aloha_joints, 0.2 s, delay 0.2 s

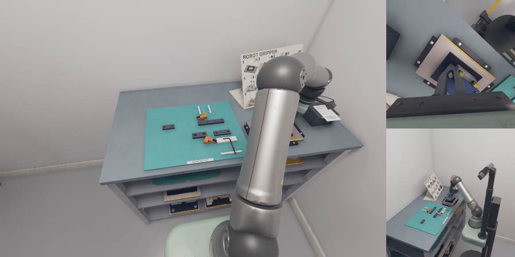R joints 17 44 -42 83 31 64 73, 473 -403 104, 0 0 -100, -69 73 0, 14. Torso joints 531. Base. Head -9 49. Camera 10 138 660, 65 -10 -75, -15 -99 0
[0.295, 0.774, -0.727, 1.448, 0.543, 1.124, 1.268, 0.13, 0.531, 0.000, 0.000, 0.000, -0.152, 0.850]

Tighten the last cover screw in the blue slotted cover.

[0.382, 0.717, -0.577, 1.440, 0.415, 1.106, 0.679, 0.13, 0.531, 0.000, 0.000, 0.000, -0.154, 0.849]
